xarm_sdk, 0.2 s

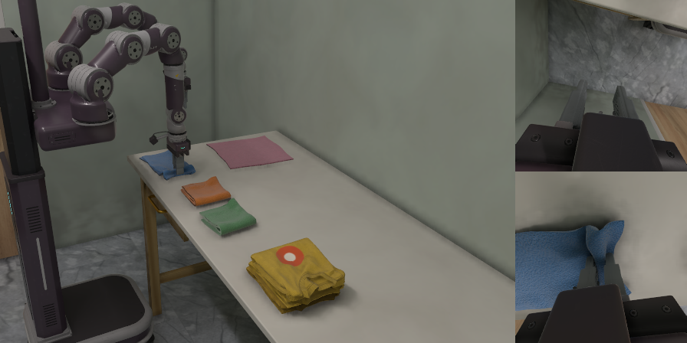R 377 -65 798, 1 1 -100, 2 -100 -1, 14. L 530 295 921, -1 0 -100, -100 -2 1, 39. Base. Camera -296 -1791 1648, 46 78 -42, 87 -50 3
right.set_servo_cartesian([377.2, -65.2, 797.9, -179.4, -0.5, 1.4])
right.set_gripper_position(123)
left.set_servo_cartesian([529.9, 294.8, 920.8, 179.5, -0.1, -89.1])
left.set_gripper_position(354)
base.move(0.0, 0.0, 0.0)

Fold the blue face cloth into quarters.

right.set_servo_cartesian([378.1, -62.7, 794.3, -179.5, -0.4, 1.4])
right.set_gripper_position(64)
left.set_servo_cartesian([529.8, 294.8, 920.9, 179.5, -0.1, -89.1])
base.move(0.0, 0.1, 0.0)
